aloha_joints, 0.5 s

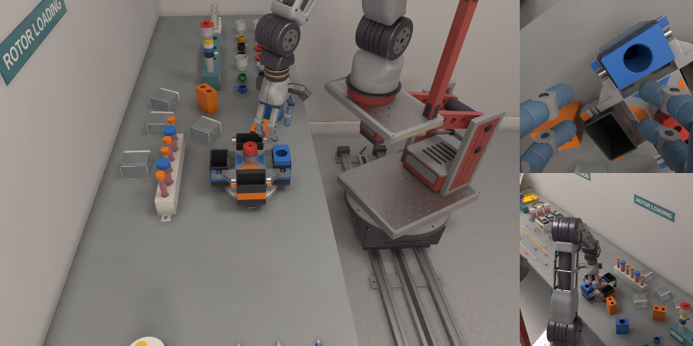R joints -15 18 121 0 41 -19, 725 115 155, 0 0 -100, 83 56 0, 55, tips 18 -36 147, 18 35 147, -18 36 147, -18 -36 146. Torso joints 376. Base. Camera 1157 858 785, -34 -65 -68, -89 46 0
[-0.260, 0.318, 2.115, 0.002, 0.710, -0.332, 0.44, 0.018, -0.036, 0.147, 0.018, 0.035, 0.147, -0.018, 0.036, 0.147, -0.018, -0.036, 0.146, 0.376, 0.000, 0.000, 0.000]

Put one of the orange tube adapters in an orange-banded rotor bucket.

[-0.092, 0.273, 2.180, 0.001, 0.693, 0.353, 0.43, 0.018, -0.036, 0.147, 0.018, 0.035, 0.147, -0.018, 0.035, 0.147, -0.018, -0.036, 0.146, 0.376, 0.000, 0.000, 0.000]
